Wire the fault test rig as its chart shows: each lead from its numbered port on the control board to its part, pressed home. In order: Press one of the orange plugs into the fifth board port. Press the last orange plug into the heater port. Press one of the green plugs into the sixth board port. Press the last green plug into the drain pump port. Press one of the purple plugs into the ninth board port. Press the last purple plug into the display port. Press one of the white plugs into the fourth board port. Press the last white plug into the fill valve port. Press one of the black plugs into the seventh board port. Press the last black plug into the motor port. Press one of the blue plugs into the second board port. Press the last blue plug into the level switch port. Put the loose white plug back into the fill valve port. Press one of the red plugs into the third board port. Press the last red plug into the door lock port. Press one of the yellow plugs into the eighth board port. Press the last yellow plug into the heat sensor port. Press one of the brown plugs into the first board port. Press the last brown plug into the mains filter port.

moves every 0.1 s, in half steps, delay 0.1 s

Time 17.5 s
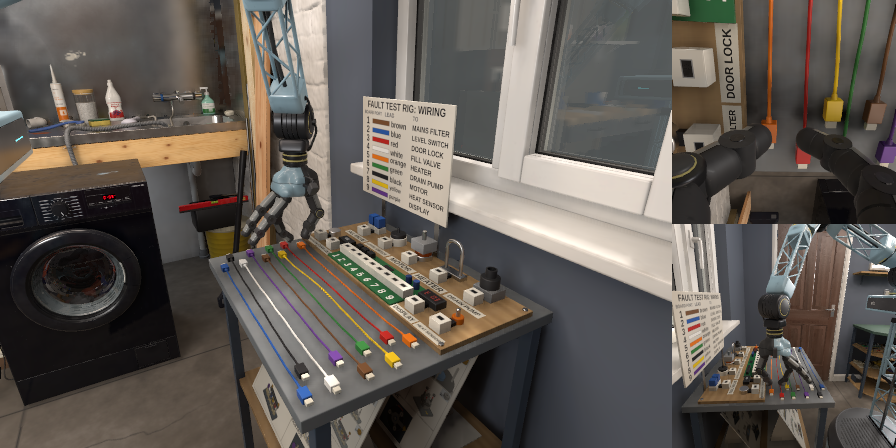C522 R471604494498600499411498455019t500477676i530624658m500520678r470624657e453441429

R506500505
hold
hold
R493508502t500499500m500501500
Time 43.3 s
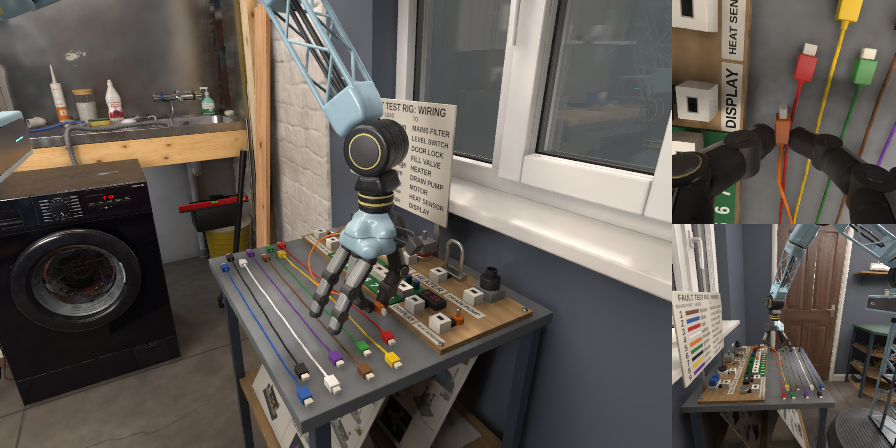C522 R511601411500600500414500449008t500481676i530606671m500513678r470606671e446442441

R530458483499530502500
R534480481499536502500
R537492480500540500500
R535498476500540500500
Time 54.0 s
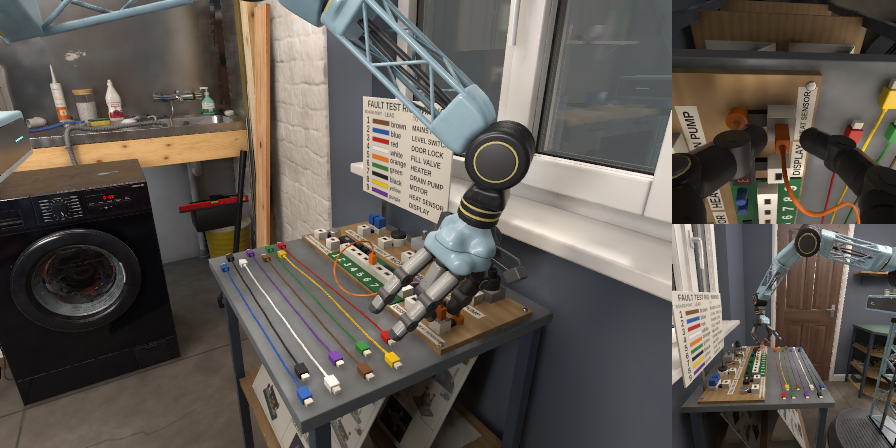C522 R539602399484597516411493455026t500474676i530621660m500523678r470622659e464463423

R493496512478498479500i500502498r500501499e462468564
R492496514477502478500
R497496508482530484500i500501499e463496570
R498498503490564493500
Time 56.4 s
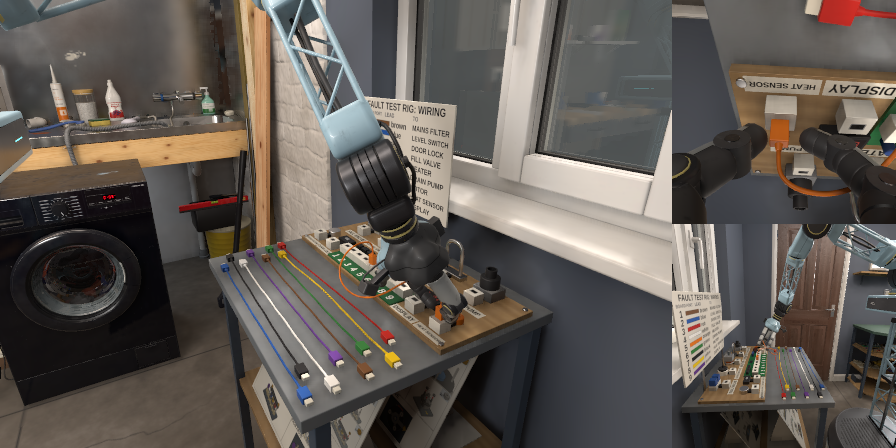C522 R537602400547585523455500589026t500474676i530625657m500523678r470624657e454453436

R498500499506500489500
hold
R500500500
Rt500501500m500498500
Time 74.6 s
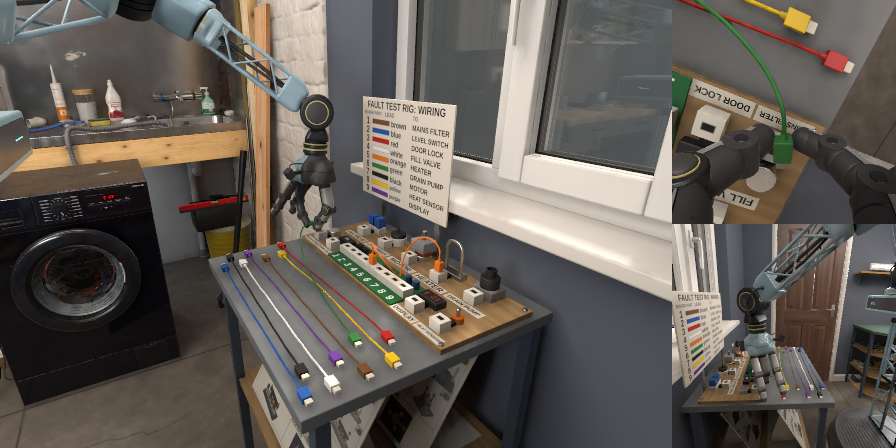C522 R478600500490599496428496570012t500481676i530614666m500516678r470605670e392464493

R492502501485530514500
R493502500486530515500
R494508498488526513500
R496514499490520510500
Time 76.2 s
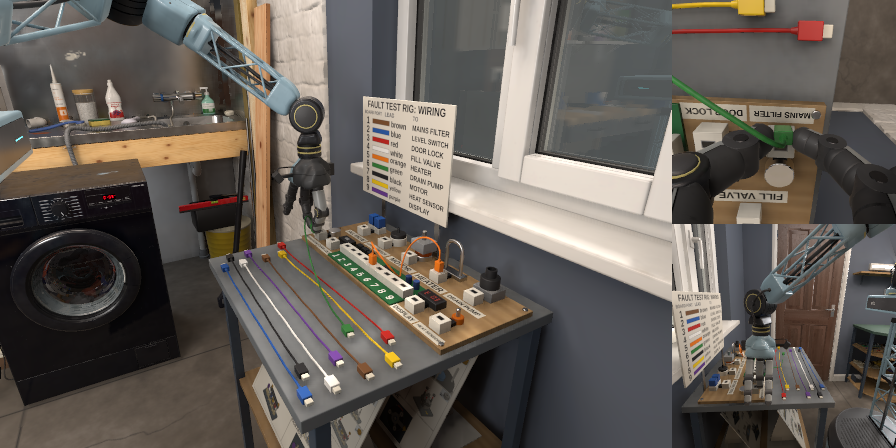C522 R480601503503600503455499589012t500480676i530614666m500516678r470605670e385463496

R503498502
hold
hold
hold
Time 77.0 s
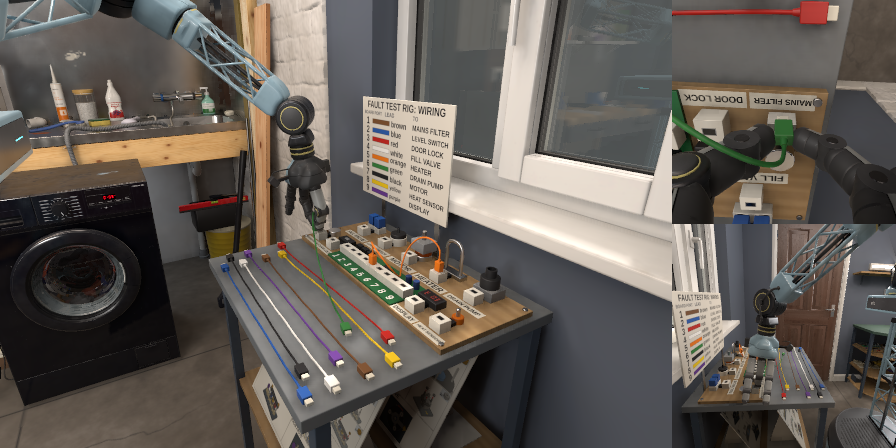C522 R481600503512599506455500589010t500482675i530612668m500516678r470607670e381460496

R514478505506500502500i500498501m500469484r500492505
R524486508508500503500r500493504
R520494507505500504500i500498501r500494503
Ri500495503r500497501
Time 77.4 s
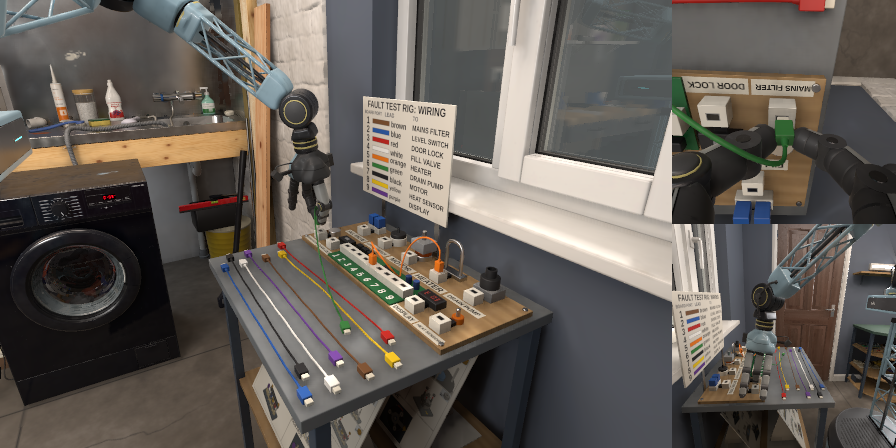C522 R485596505511599510455496589009t500483675i530609670m500515678r470598675e385458494

Ri500494504r500498501
hold
hold
R498504499505500494500
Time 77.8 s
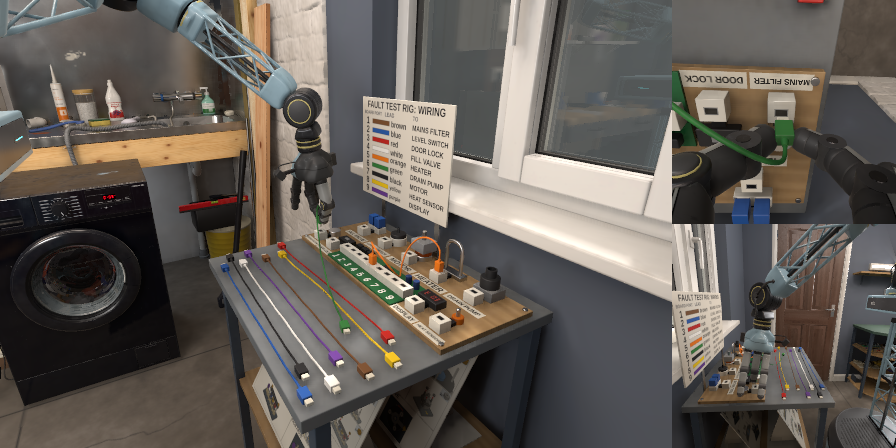C522 R484596505511599510455496589009t500483675i530603673m500515678r470596676e385458494

R495508496508500489500i500501499r500499500
R495512494507500490500
R498514496
R500518500i500498501
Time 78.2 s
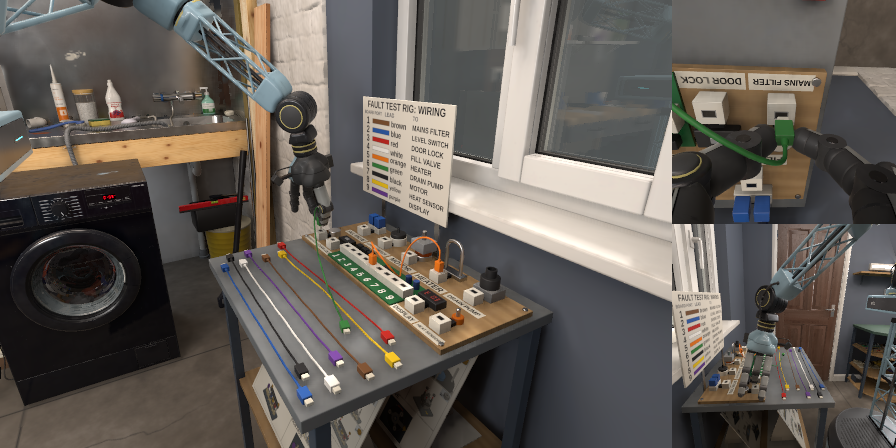C522 R484598504516598515455494589009t500483675i530603673m500515678r470595676e385456493

R500520500
R500520500
R498524499
R498522499i500498501
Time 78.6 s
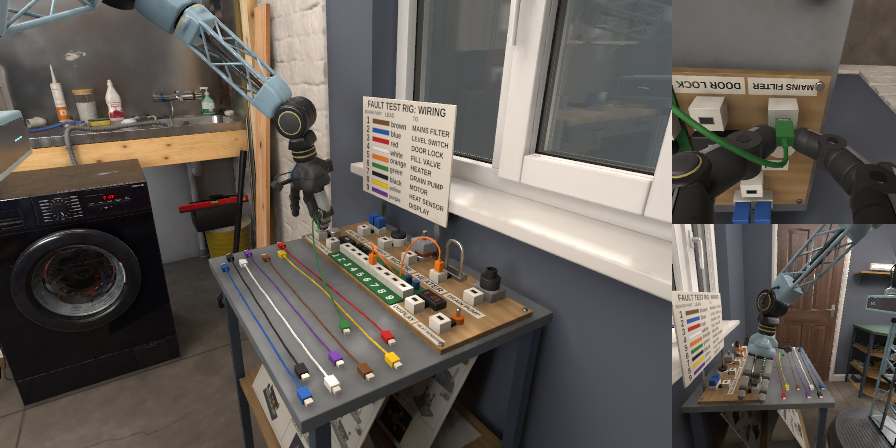C522 R484601504517597515455494589009t500483674i530602674m500516677r470595676e386458494

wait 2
R497512500
hold
R497510500
R500506500
R500500500t500514494i500499500m500476489
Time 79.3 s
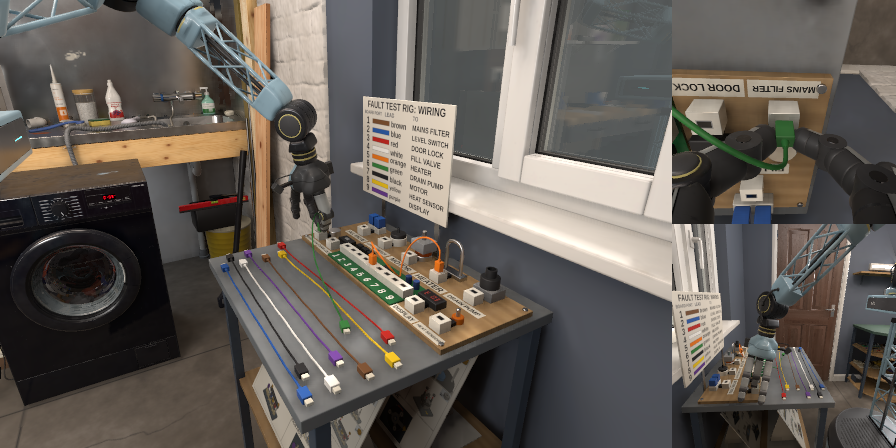C522 R484602504517597515455494589009t500483674i530600674m500516677r470595676e386458494

R500500500t500505498m500491497
R500500500t500500499i500501500m500500501
Rt500500499i500501500m500501500
Rt500500499
Rt500500499m500501499
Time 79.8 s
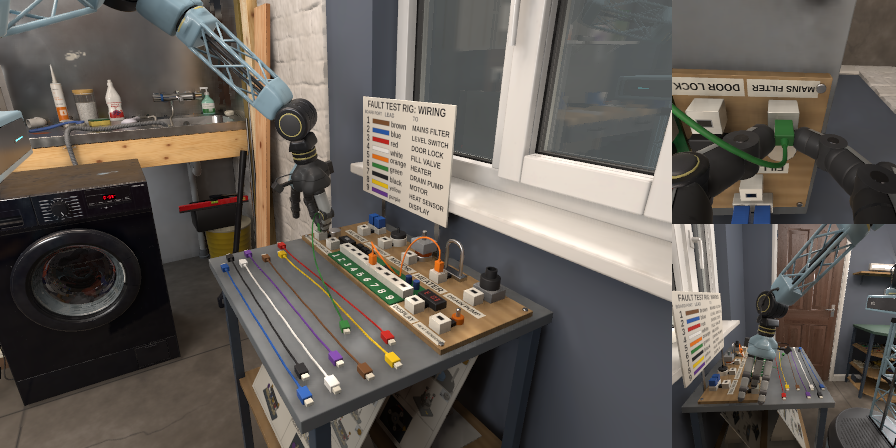C522 R484602504516598515455494589013t500481675i530601674m500517678r470595676e386458494

Rt500498500m500502499
Rt500494501i500508495m500506500r500510495
Rt500493501i500513492r500517491
Ri500514491r500517491
R500500500499500502500t500497501i500513490r500516489
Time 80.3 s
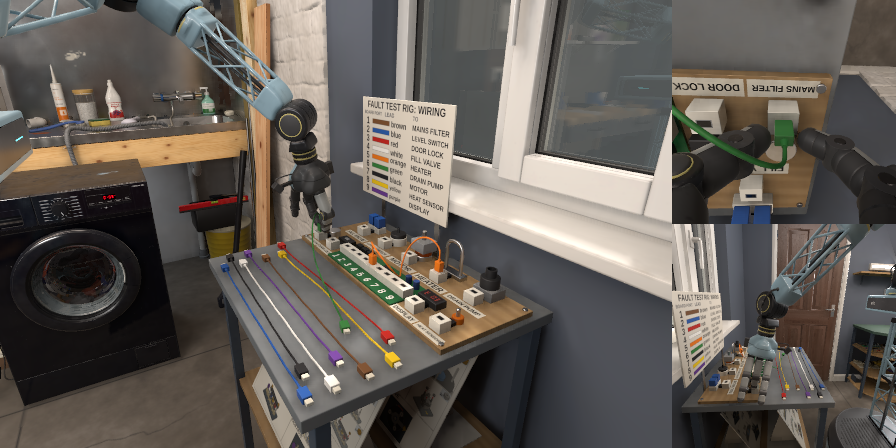C522 R484602504516598515455494589024t500475675i530611668m500523678r470609669e386458494

R502498501493500510500i500511492r500514489
R502498501484500518500i500510492r500512491
R502498501480500523500i500507494
R500500500480494520500r500504497
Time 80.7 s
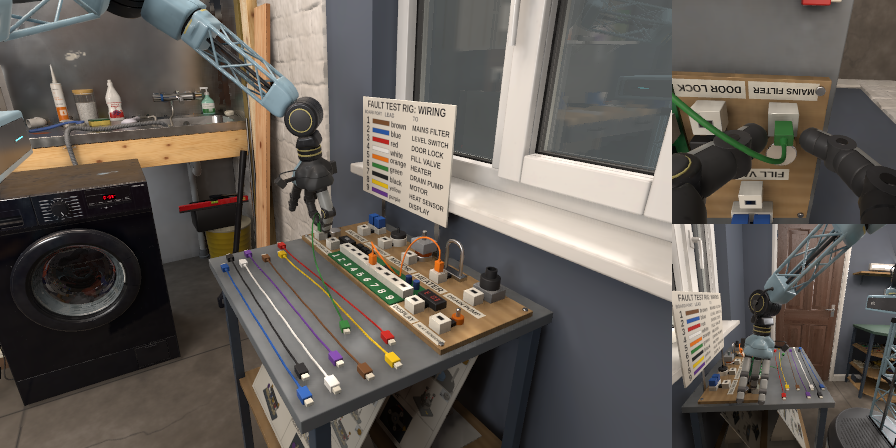C522 R484602505506600506455497589026t500474676i530624658m500524678r470624658e388463495

R500498500486464512500i500501499e526504492
R500500497494430505500i500504496
R501498498499414502500i500505496
R500500500500410500500
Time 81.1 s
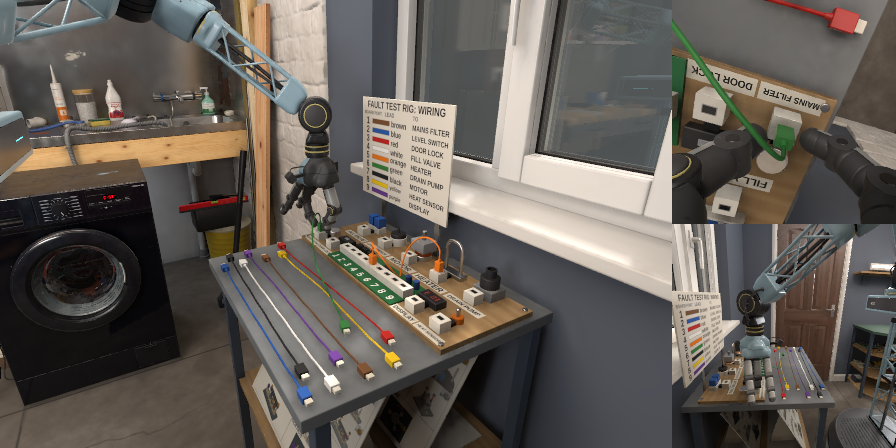C522 R484602504500600500423500563026t500474676i530622659m500524678r470625657e393462493

R500498503500412500500
R500500500500412500500i500501499
R501498498500412500500
R500500500500410500500
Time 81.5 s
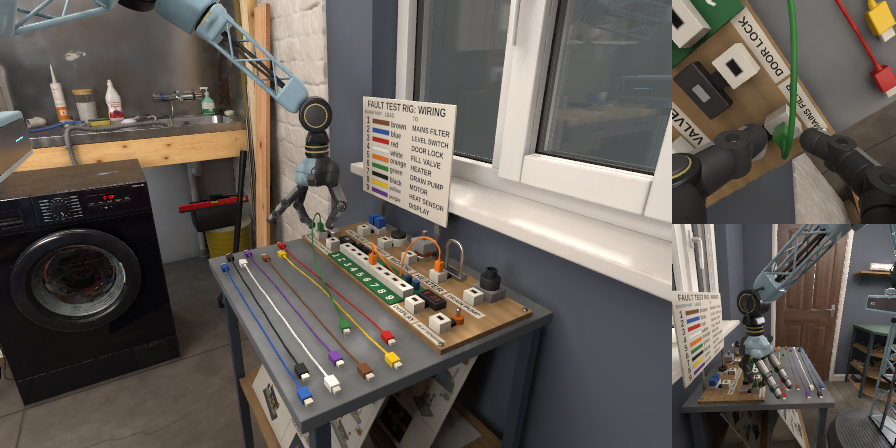C522 R484601504501600500400501503026t500474676i530625657m500524678r470625657e397457489

R500500500499408502500
R500500500500428500500
R498500499502466501500
R498498499502492501500
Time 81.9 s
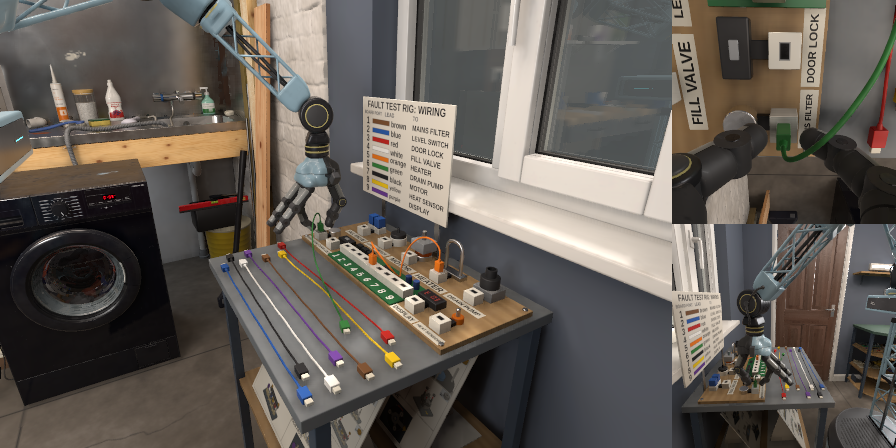C522 R484602504500600500411500455026t500474676i530625657m500524678r470625657e401453486

hold
Rt500503500m500497500
R500500500t500505500m500496500
hold
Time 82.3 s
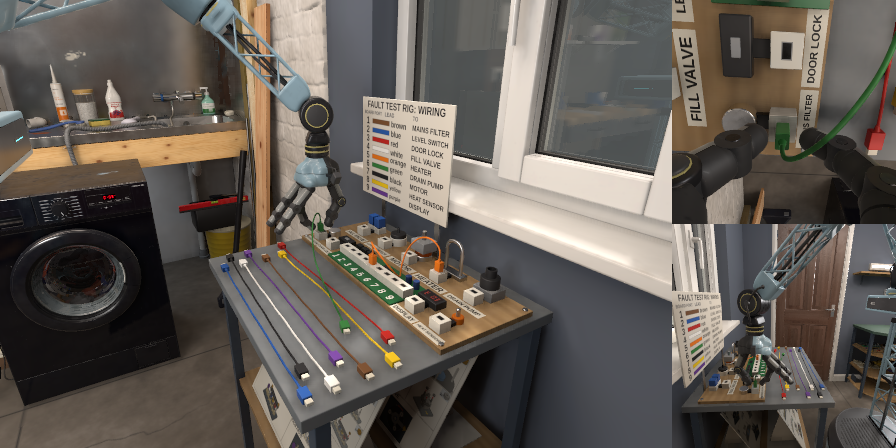C522 R484601504500600501411500455024t500475676i530625657m500523678r470625657e401453486

Rt500505500m500496500
Rt500505500m500496500
R500500500t500505500m500496500
Rt500505500m500496500
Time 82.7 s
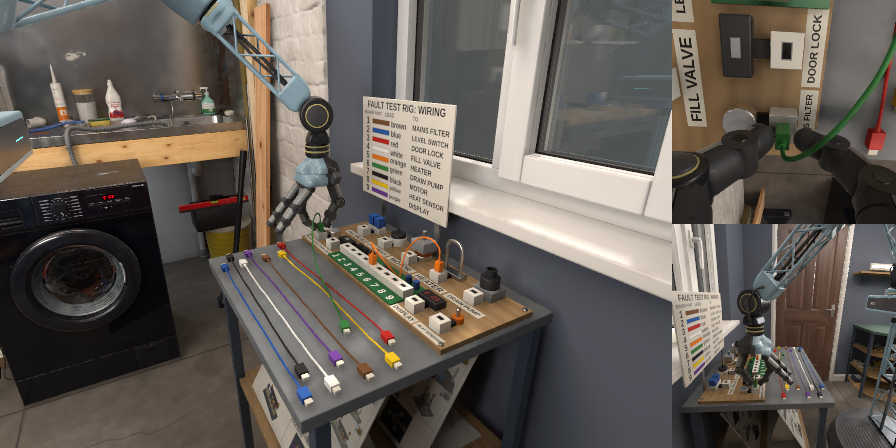C522 R484601504500600501411500455013t500481676i530625657m500517678r470625657e401453486

Rt500501500m500496500
Rt500499500m500496500
Rm500499500
Rt500509497i500497502m500490496r500498501
Rt500518493i500494505m500478490r500495504
Rt500524489i500493506m500470483r500493506
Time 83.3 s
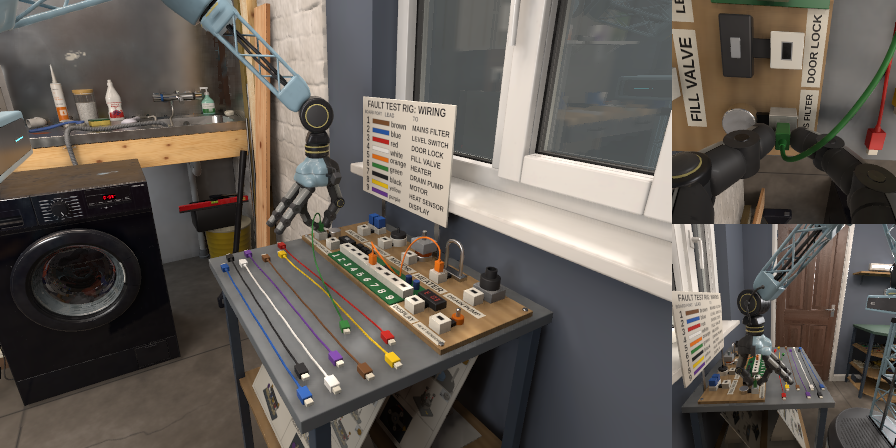C522 R484601504500600501411500455008t500482676i530623658m500513678r470623658e401453486

Rt500522490i500492506r500492506
R500488500i500492506m500470484r500492506
R500468500i500492506r500492506
R501444498i500492505r500492505
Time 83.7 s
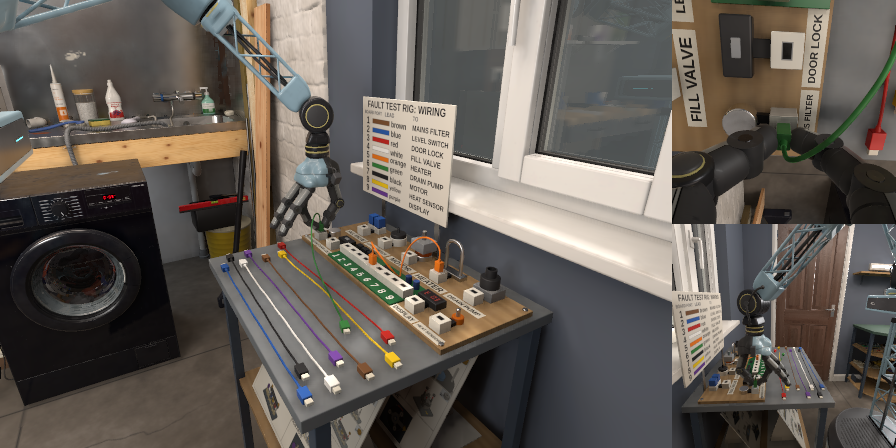C522 R484601504500600500411500455005t500484675i530614665m500513677r470614665e401452486

R502422494i500492505r500492505
R505420484i500492505r500492505
R512416474499500502500i500492505r500492505
R525426454i500492505r500492505e507452470
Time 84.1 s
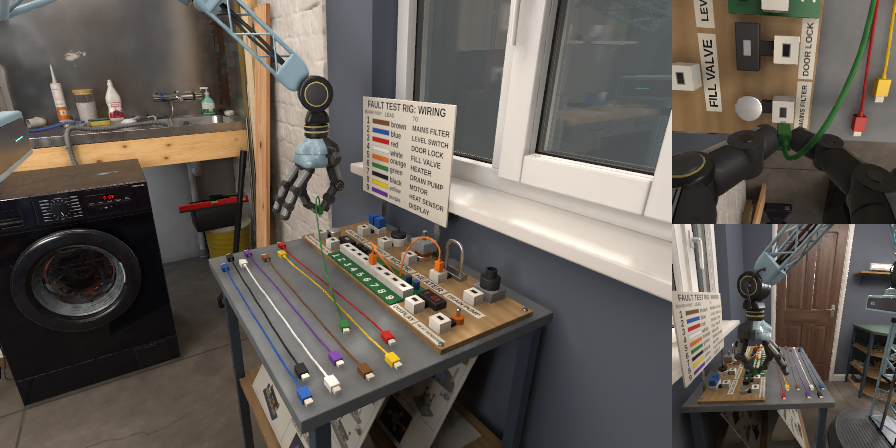C522 R485585502500600501411501455005t500484675i530605671m500513677r470605671e397441482

R541452428498500503500i500493504r500493503e531466465
R552480409e548482466
R557496403498500503500e555492466
R554500403r500497501
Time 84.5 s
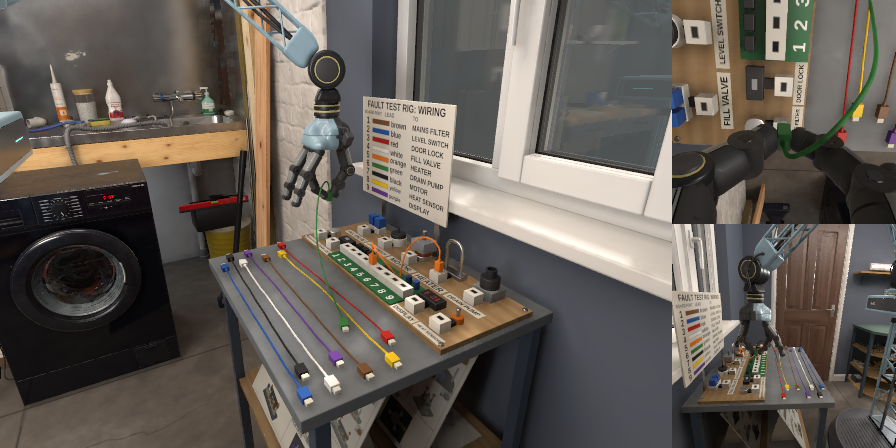C522 R493576487499600500411499455005t500484675i530598675m500513677r470597675e406435475

R557500403499500502500
R557500403
R557500403499502502500
R555508406
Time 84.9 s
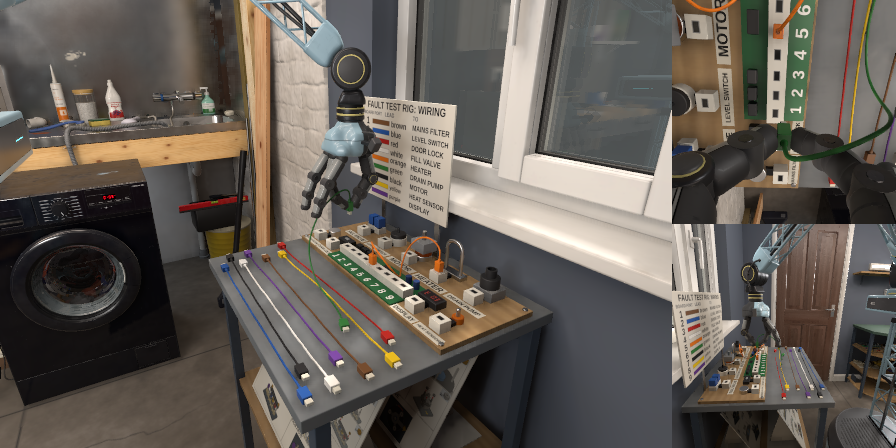C522 R505577467497600499411498455005t500484675i530597676m500513677r470595676e418436467

R551522411499500502500
R541548428
R527576453497500500500
R514584475
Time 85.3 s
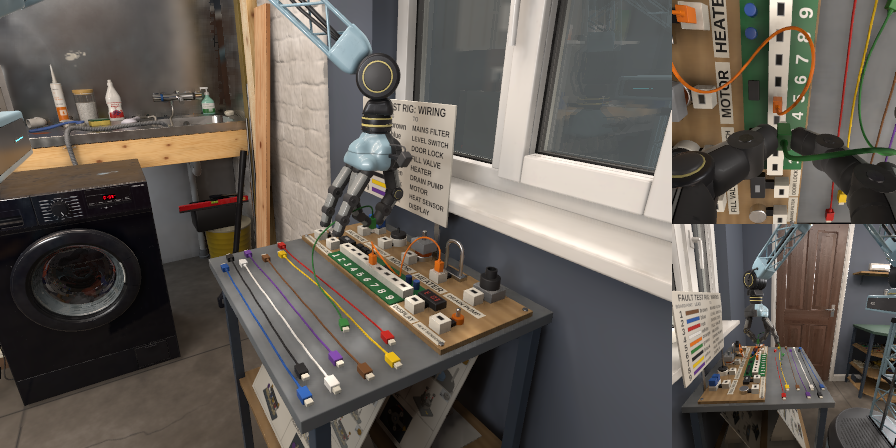C522 R515583450496600499411496455005t500484675i530597676m500513677r470595676e430443462

R507572488
R505544494
hold
hold
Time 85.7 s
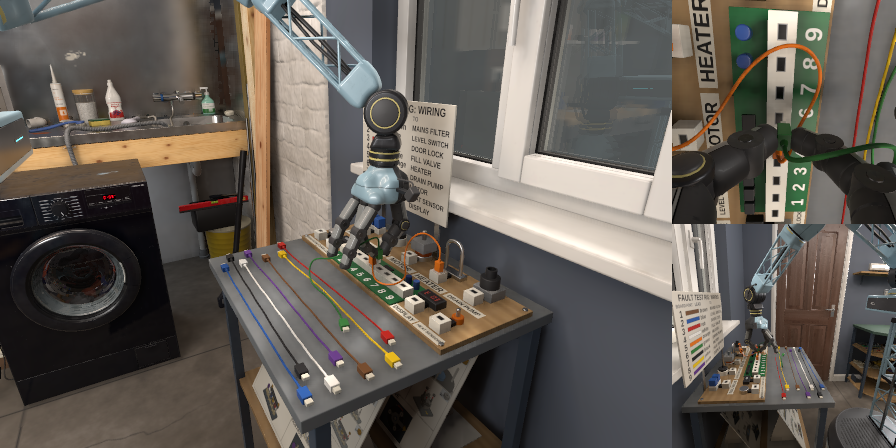C522 R517596447496600498411495455005t500484675i530597676m500513677r470595676e434450462

R497500500
hold
R500500500502500501500
R500500500
